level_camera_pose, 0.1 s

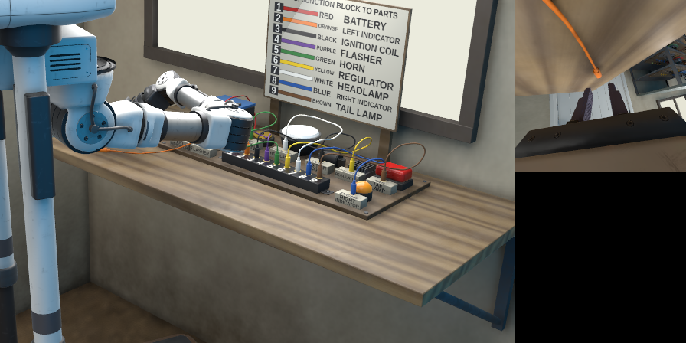R -359 681 1980, -77 63 4, -6 0 -100, 29. Base. Camera 727, 2 36 93, 100 -5 0
R410670745423563504494500400029 B500500500

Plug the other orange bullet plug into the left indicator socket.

R410672745423563504495500400020
